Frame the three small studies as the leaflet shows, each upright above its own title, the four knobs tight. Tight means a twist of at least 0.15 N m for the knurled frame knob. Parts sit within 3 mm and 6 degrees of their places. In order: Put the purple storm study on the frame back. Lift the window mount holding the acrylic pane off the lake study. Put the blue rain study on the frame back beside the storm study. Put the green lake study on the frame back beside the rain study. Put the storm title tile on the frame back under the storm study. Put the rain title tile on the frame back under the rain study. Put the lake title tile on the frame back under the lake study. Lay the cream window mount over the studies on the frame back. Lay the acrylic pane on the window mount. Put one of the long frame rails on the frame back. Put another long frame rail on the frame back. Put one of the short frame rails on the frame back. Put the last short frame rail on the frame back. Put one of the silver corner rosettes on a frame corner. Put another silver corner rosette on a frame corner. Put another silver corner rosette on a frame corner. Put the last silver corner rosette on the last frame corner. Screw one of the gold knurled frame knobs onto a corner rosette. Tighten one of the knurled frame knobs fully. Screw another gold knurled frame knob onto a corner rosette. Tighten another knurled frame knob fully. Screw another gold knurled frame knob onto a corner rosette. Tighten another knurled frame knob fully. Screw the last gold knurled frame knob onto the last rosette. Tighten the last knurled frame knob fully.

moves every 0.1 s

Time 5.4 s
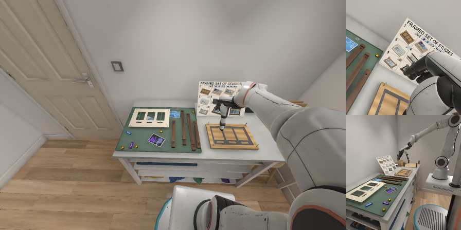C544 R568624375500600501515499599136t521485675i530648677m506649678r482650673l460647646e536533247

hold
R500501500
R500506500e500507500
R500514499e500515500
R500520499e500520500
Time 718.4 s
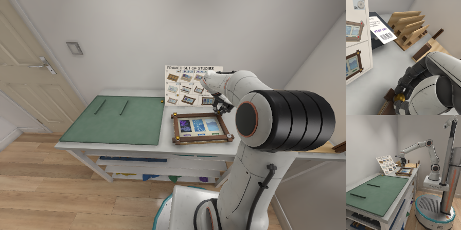C544 R576635398500600501598500520011t521549676i534582677m509581677r486561579l469559572e541537289

hold
hold
R502496501500520500500
R502496501501540499500
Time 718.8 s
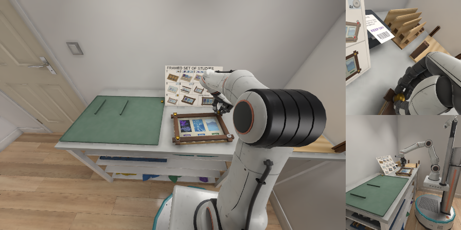C544 R577635398499600500600501508011t521549676i534582677m509581677r486561579l469559572e541539293

R501497501500548499500
R501497501500547499500
R501497501500532500500
R501497500500513500500
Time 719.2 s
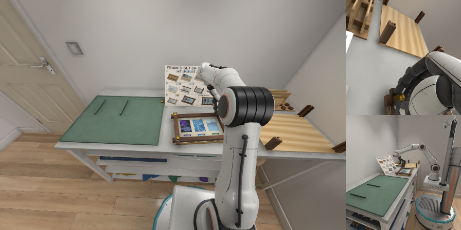C544 R576635398500600500586500448011t520550676i534582677m509583678r486561579l469559572e542549310

Rm500488494
hold
R501497499500501500500
R501497499500516500500
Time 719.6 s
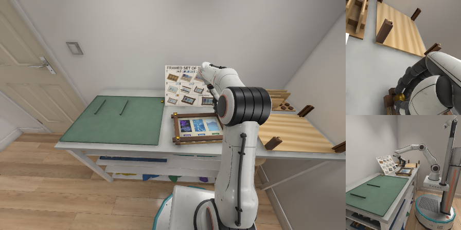C544 R576635398500600500584500446011t520550676i534582677m509583678r486561579l469559572e542550312

R501497499500534500500
R501498500500541500500
R501498499501540500500
R500498498501535500500t507521493i497489496
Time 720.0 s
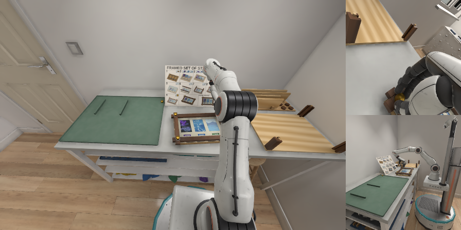C544 R577634398501600500544500410011t520550676i534583677m510583678r486561579l469559572e546561324

R500498499500521501500
R500498499500507501500
Rt506518494i498490497m499489495
Rt505515495i498491497m499491496
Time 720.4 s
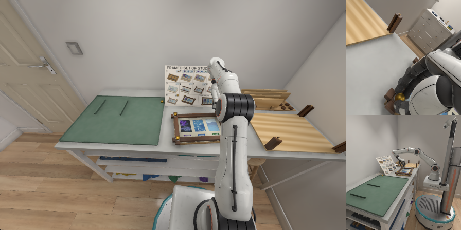C544 R577635398500600500527500404011t521550676i534583678m509583678r486561579l469559572e549566327

Rt504513497i498493498m499492497
Rt501504499i499498499m500498499
Rt500499500i500501500m501501500
Rm501502500
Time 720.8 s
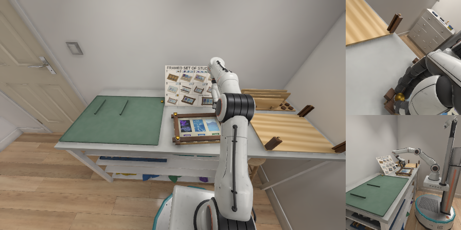C544 R577634398500600500527500404014t521549677i534584678m509584678r486561579l469559572e549565327

Rt500499500i500501500m500502500
Rt500498499i500502499m500502499
Rt500495499i500505499m500505499r500499502l500499502
Rt500495500i500505500m500505500
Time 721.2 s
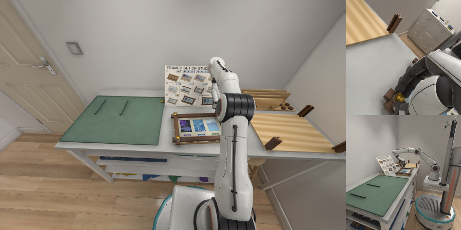C544 R577634398500600500527500404018t521547676i534586678m510586678r486561579l469559572e549565327

Rt500497501i500503501r500497508l501497507
Rr500498506l501499504
Rl501498508
R500498499r500500503
